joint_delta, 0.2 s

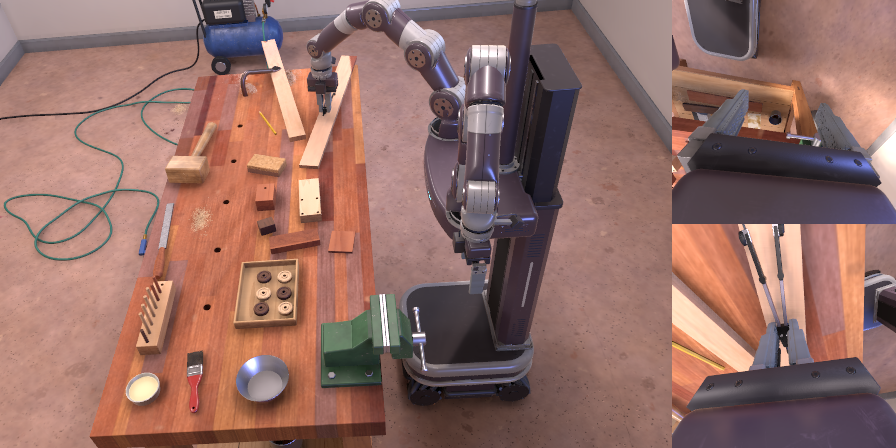R joints 33 34 11 86 1 49 -114, 443 -432 641, 1 2 -100, -98 18 -1, 16. L joints 80 -9 10 133 0 47 -80, 102 415 723, 0 -1 -100, 0 100 -1, 94. Torso joints 640. Camera 339 1318 1752, 5 -72 -69, -100 1 -8

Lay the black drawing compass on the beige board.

R524539496462496499479494 L500500500500499499501500
